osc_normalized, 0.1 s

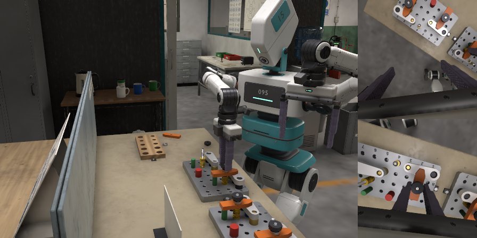R 520 86 954, -1 0 -100, 42 91 0, 33. L 499 360 1126, 0 0 -100, 17 -99 0, 128. Base. Camera 1407 741 1476, -67 -68 -30, -71 70 0

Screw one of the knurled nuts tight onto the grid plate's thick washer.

[0.000, 0.000, 0.000, 0.000, 0.000, -0.342, 1.00, 0.000, 0.000, 0.000, 0.000, 0.000, 0.000, -1.00, 0.000, 0.000, 0.000]
